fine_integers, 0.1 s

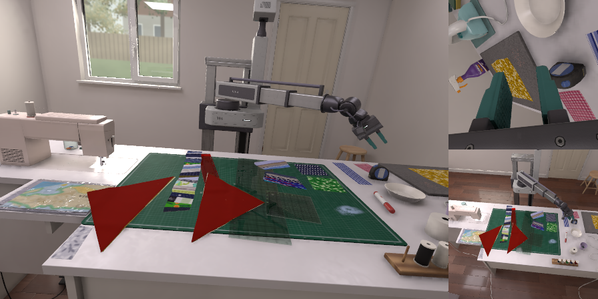R 582 611 964, 30 65 -70, -30 -63 -72, 30. Base. Camera 1492 -20 1187, -95 1 -31, -1 100 7
58176,61071,96447,-22962,5120,-2153,2964,0,0,0

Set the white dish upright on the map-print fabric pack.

58177,61072,93631,-22961,5117,-2156,2964,0,-6,0
